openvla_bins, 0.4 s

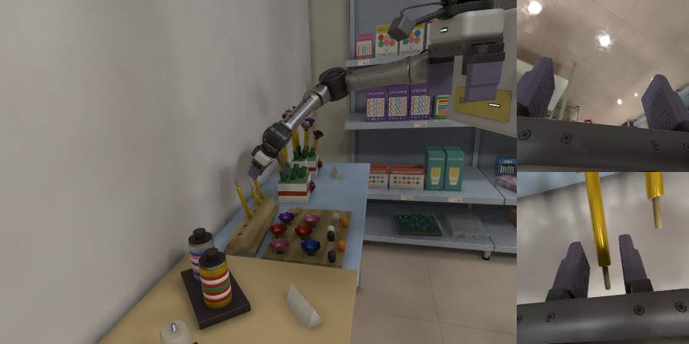R -10 1 1204, -45 71 54, -42 36 -83, 34. L 302 -125 493, 9 95 30, -1 -30 95, 94. Base. Camera 525, -9 -95 -30

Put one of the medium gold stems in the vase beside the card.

120 143 139 128 128 128 93 128 128 128 128 128 128 255 128 128 128
